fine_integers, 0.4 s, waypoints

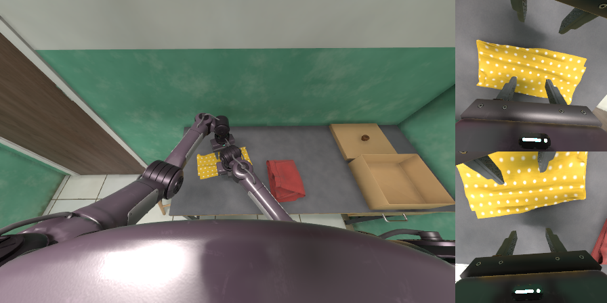R 423 -8 77, 7 1 -100, 19 -98 0, 60. L 534 22 77, -10 -2 -99, -35 94 1, 61. Base. Head 0 58. Camera 125 0 771, 53 0 -85, 0 -100 0
42277,-795,7670,-31209,-3036,-1115,6042,53404,2173,7672,5442,-29883,74,6064,0,0,0,3,10126

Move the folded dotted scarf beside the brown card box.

42256,-563,7524,-31235,-3083,-1096,6042,53418,1706,7619,3009,-30180,202,6064,1,6,4,8,10126
